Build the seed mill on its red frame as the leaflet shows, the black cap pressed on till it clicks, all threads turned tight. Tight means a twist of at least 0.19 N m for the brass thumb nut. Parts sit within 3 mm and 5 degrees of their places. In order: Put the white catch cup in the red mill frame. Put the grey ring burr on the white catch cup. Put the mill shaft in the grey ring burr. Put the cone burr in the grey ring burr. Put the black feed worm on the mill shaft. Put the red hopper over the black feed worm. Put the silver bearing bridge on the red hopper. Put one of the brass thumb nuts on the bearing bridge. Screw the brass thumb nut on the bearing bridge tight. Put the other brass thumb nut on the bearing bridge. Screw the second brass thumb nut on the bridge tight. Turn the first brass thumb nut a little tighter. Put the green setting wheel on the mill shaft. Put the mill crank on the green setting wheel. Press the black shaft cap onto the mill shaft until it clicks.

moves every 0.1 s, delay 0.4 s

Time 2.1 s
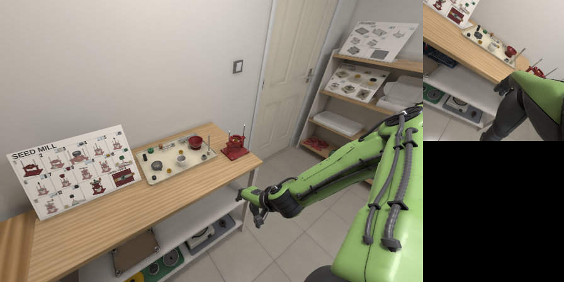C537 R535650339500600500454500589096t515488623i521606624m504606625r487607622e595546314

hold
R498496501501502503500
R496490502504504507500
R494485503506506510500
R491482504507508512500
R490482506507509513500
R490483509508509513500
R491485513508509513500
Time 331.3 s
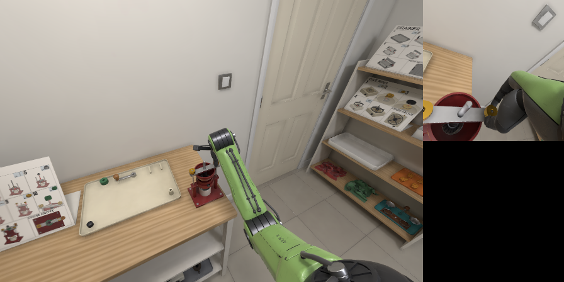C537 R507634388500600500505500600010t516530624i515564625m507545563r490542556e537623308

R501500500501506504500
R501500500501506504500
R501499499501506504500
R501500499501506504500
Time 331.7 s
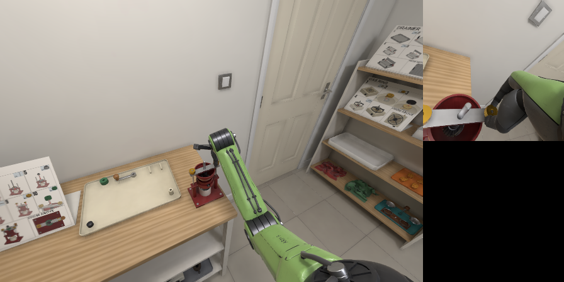C537 R507634388496600500510500599009t515530624i515564625m507545563r490543556e538623308

R501500500501506504500
R501499500501506504500
R501499499501506504500t507528489
R502500499501506505500
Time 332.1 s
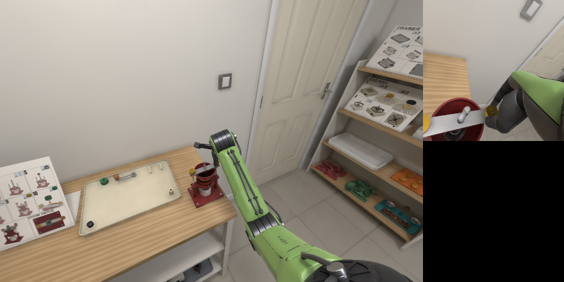C537 R507634388490599502519500598009t514531624i515564625m507545563r490543556e539623307

R502500499501506505500
R502500499502506505500
R501500500501504504500
R501499500501503502500
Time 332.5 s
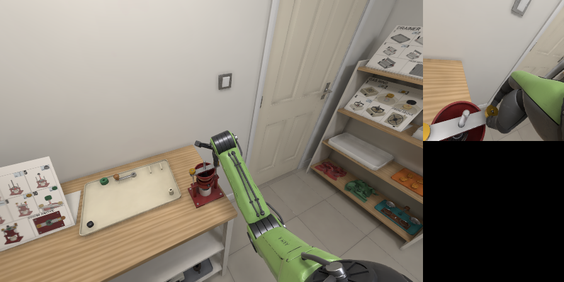C537 R507634388484599505528500596009t512531624i515564625m507545563r490543556e540624306

R501499500500502502500
R501500500501502502500t510527489
R501500500501502502500
R501499499501503502500
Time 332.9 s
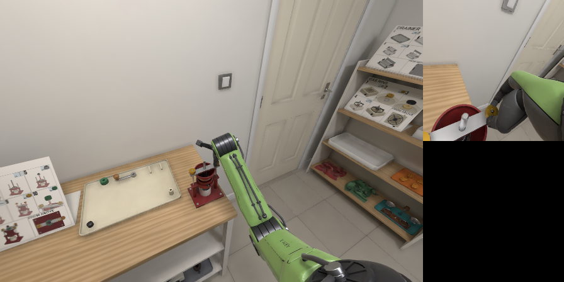C537 R507634388478597508535500594008t512531624i516564625m507545563r490543556e541625305

R501500499501504503500
R502500499502505504500
R502500499502505504500
R501500500501503503500t511527489
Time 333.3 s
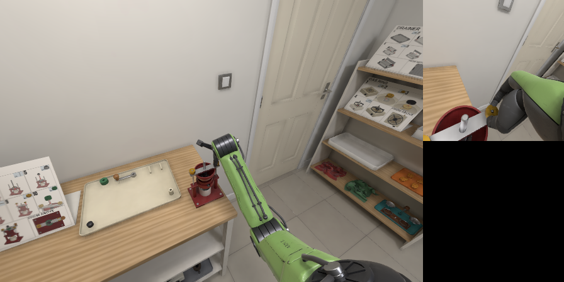C537 R507634388476596510538500593008t512531623i516564625m507545563r490543556e541625304

R501500500501502502500
R501500500501502502500
R501500500501503502500
R501500500501503503500
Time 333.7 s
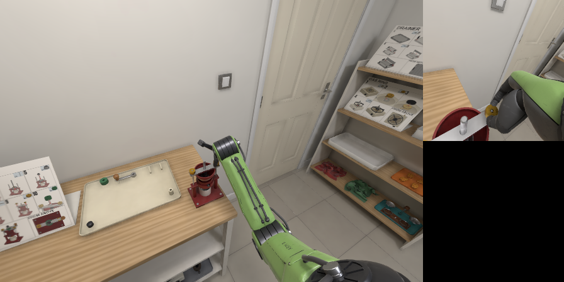C537 R507634388471595514543500590008t512532623i516564625m507545563r490543556e543626303

R501500499502504504500t512527489
R502500499503505506500
R502500499503505505500
R501500499502504504500
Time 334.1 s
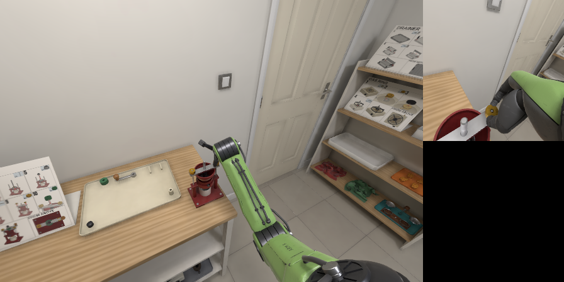C537 R507634388469594516546500589008t512532623i516564625m507545563r490543556e543627302

R499500500499499499500
Rt513527489i503476490
hold
hold
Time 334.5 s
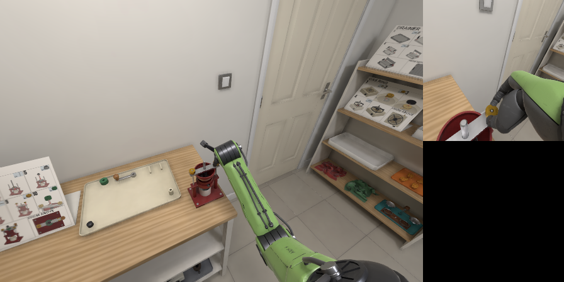C537 R507634387464591521551500586008t513532623i516564625m507545563r490543556e545628300

hold
Rt507515496i502486496
Rt500502500i500499500
Rt500499500i500501500
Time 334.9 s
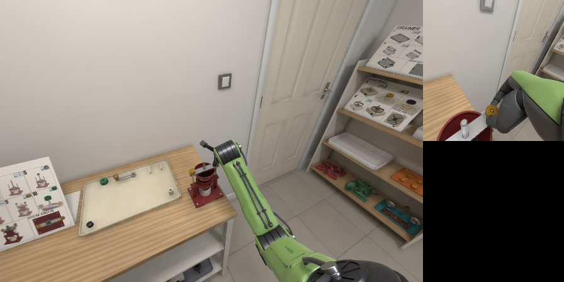C537 R507634387464591520550500587008t514532623i515564625m507545563r490543556e545628300

R501500500t500497500i500502500
R501500500t501496500i500503500
Rt501492500i500506500m500499502r500499502
Ri500506500m500499506r500499505
Ri500502500m500498507r500497507
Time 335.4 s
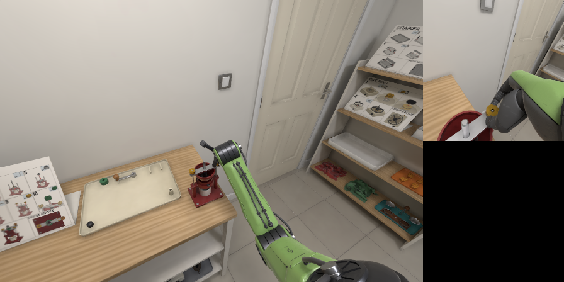C537 R507634387464591520550500587011t513530624i515567625m507545563r490543556e545628300

Rm500499507r500498506
Ri500499500m500500506r500499505
R500496500
R500487500500501500500
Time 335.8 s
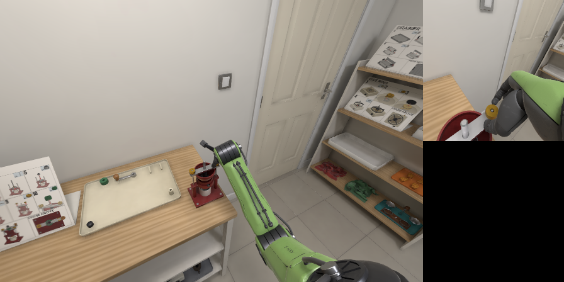C537 R507634387464591520550500586020t514523624i515572625m507544567r490542559e545628300

R499476499499502500500
R496468498498501500500
R491470494497497498500
R484480488497490495500
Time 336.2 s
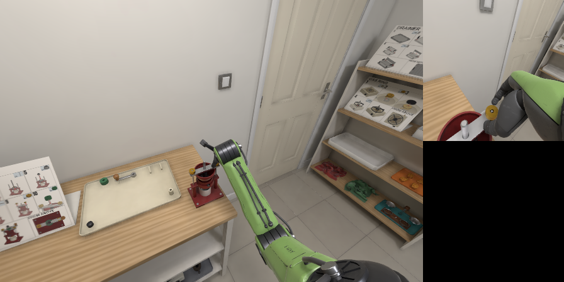C537 R507633387465591520551500586021t514522624i515572625m507543573r490540565e545628301

R480490485497486493500
R481496485497484493500
R483499486497484492500
R485499488498484492500
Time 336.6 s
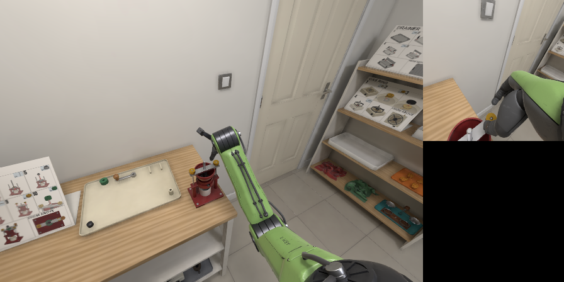C537 R504621385466592517549502587021t514522624i515572625m507543574r490540566e541624306

R487499490498485492500
R488500490498485492500
R489500492499485492500
R490500493500484492500
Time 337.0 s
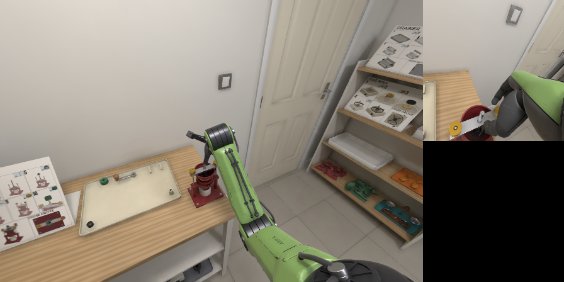C537 R497619379474596506527501596021t514522624i515572625m507543574r490540566e534623307

R492500495500484492500
R492500496500485492500
R492499498501485492500
R492500499502485492500
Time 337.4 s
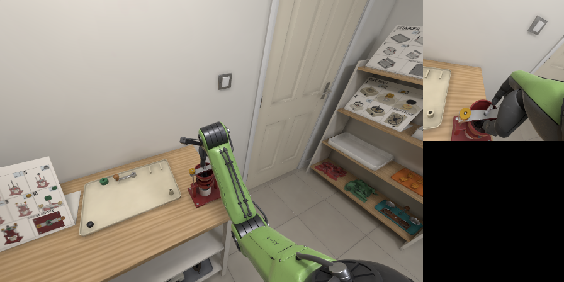C537 R493619375485599500505501600021t514522624i515572625m507543574r490540566e528623307

R491500500502484492500
R491500501502484492500
R490500502503485493500
R489500502504485494500
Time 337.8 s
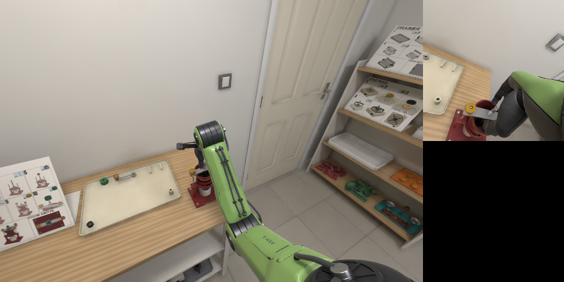C537 R490619373498600499482501598021t514522624i515572625m507543574r490540566e524622307

R488501502504485494500
R488504502503486494500
R489510501503489496500
R492519501502493497500
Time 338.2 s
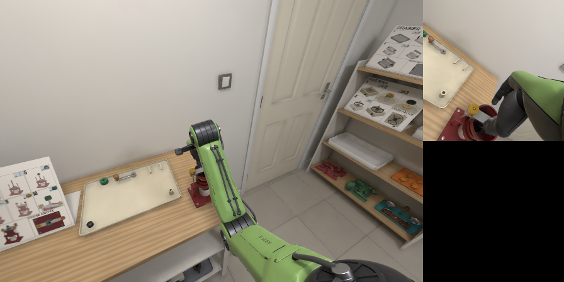C537 R487619374509600504459500591021t514522624i515572625m507543574r490540566e521622307

R496525500501496498500
R498524500
R499520500
R500515500500500500500
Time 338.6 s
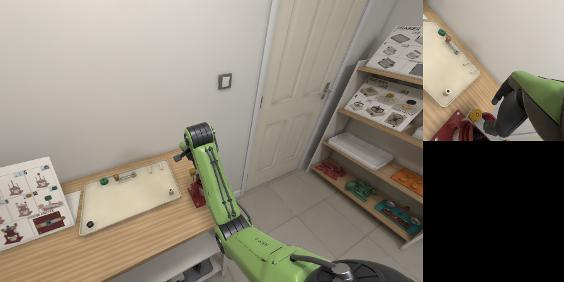C537 R482622375515598511443500582021t514522624i515572625m507543574r490540566e517622305

R500510499
hold
hold
hold
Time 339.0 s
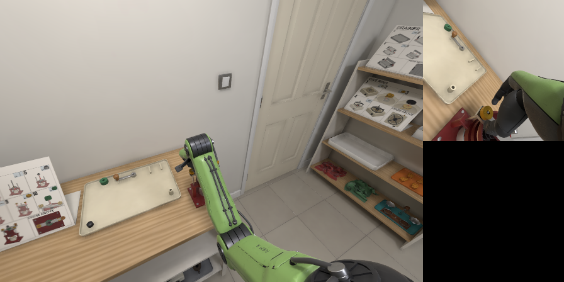C537 R482632376516598511441500581021t514522624i515572625m507543574r490540566e518626301

R499500500t501504500i500496500
R498501499
Ri500495500
Rt500503501i500495500
Ri500495500
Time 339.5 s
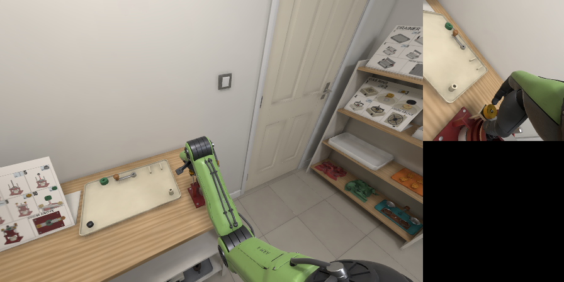C537 R482634375516598512441500581021t514522624i515572625m507543574r490540566e519627299

R500500500500500500500t500503500i500495500
R500500500499502501500t500505500i500500499
R500500500498505503500t500505499i500495499
R501499501498506503500t501515496i502484495m500500498r500500498
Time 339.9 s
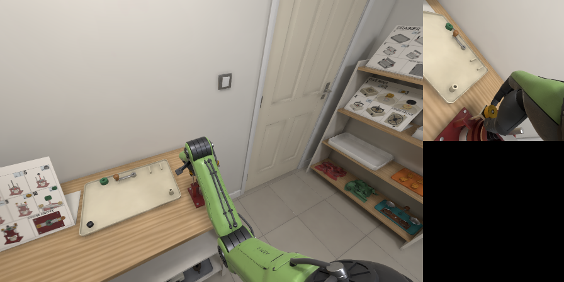C537 R481634375516598511441500581014t515526624i515566625m507543574r490540566e519627299

R501499501498506503500t503524491i504474491m500500497r500500497
R500500501498506503500t503528489i505471488m500500497
R500499500498506504500m500500497r500500497
R500499500499506504500m500500497r500500497
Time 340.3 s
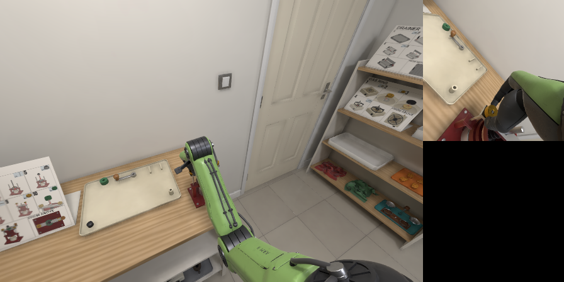C537 R481634375514599509445500583011t514528625i515566625m507543574r490540566e519627300

R500500500499506503500m500500497
R500500500498506503500t504527489m500500497r500500497
R501500500498506503500t504520493i500480492m500500497
R501499501498506503500t504512497i498487496m500500497r500501497
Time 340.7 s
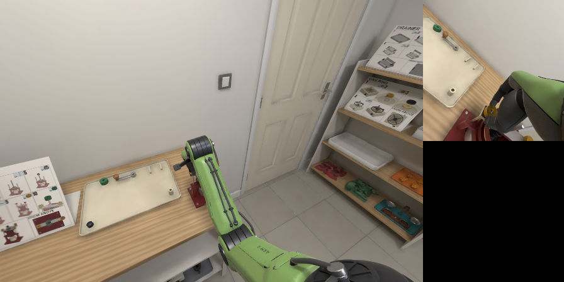C537 R481634375509599505452500588009t515530624i518563626m507543570r490541562e519626300

R501499500498506503500t505512497m500500497
R500499500499506504500i500487496r500501498
R501500500499506504500t505515496i501486496m500501498r500501499
R501500500499506503500t506518495i502484495r500501499
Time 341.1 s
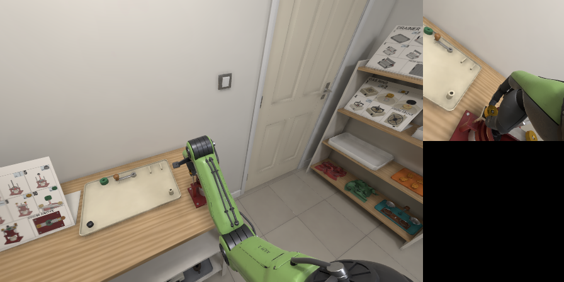C537 R481634375504600502460500592009t514530624i518563625m507544566r490541559e520626300

R501500500499506503500t506521493i503481493r500501499
R501500500499506504500t506523492i503479492
R501500500499506504500t507526490i504476490
R502499500499506504500t508528489i505474489
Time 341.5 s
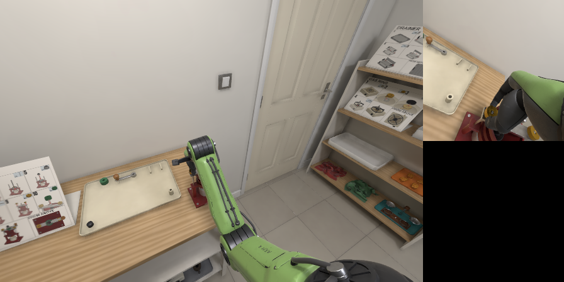C537 R481634376499600500469500595009t514529624i515563625m507544563r490542556e521626300

R502499500499506504500
R502500500499506504500
R502499500499507504500t510528489
R502499500499507504500
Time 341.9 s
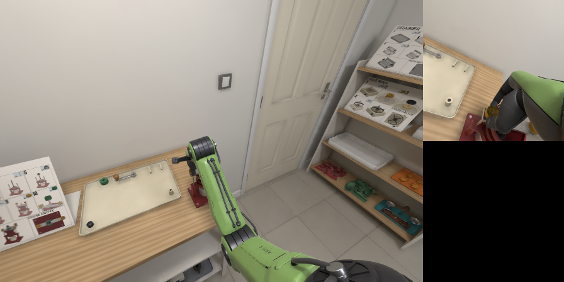C537 R481634375493600499477500597009t512530624i515562625m507545563r490543556e521627300

R502500500500506504500
R502500500500506504500
R502500500499506504500
R502500500499504503500
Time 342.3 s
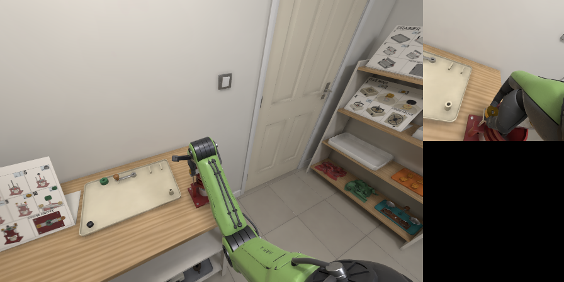C537 R481634375487599498486500599008t512530624i515562625m507544563r490543556e522627300

R502500500500502501500t513528489i505475489
hold
hold
hold
